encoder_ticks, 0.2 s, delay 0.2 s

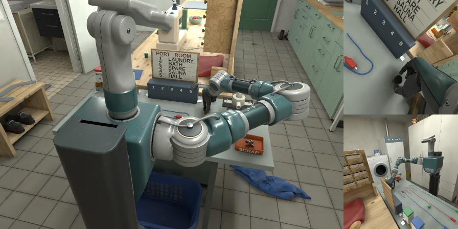R joints 100 55 -111 103 70 -44 39, 597 -175 918, 1 0 -100, 94 34 1, 22, tips 15 21 124, 15 72 125, 7 43 74, -10 40 66, -21 39 60. Torso joints 660. Base. Camera -380 -223 1558, 80 18 -58, 22 -97 0
3189,2669,779,3214,2839,1545,2490,22,15,21,124,15,72,125,7,43,74,-10,40,66,-21,39,60,660,0,0,2048

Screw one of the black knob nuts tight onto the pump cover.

3189,2670,779,3215,2838,1545,2491,16,15,25,124,15,68,125,7,44,73,-10,40,65,-21,39,60,660,0,0,2048
